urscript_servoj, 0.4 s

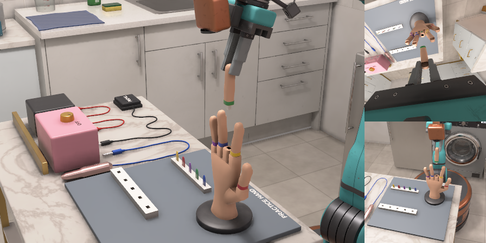R joints -16 -16 90 -4 87 11, 516 117 362, 32 2 -95, -9 100 -1, 18. Camera 965 978 674, -34 -85 -40, -93 38 -1
servoj([-0.2836, -0.2727, 1.5723, -0.0684, 1.5249, 0.1866])
rq_move(213)

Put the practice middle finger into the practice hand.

servoj([-0.2890, -0.2780, 1.5891, -0.0672, 1.5148, 0.1926])
rq_move(254)
